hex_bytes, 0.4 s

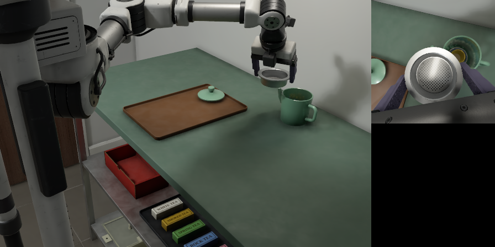R 261 479 1124, 20 90 39, 89 0 -45, 94. Base. Camera 628, 0 50 87, 100 -1 0

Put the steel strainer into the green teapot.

8F8A988C1800800800333800800800
